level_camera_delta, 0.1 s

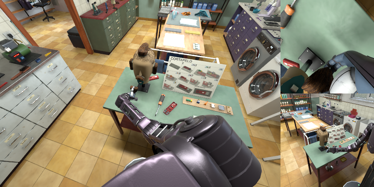R -50 625 503, 28 0 96, 0 100 0, 46, tips 13 10 104, 21 71 105, 5 67 105, -9 36 47, -18 35 43. Base. Head -35 53. Camera 1650, 0 80 60, 100 0 0

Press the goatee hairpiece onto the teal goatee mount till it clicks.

R515497508500499502485t503528493i498481497m500489498r500499500l500500500 B500500500
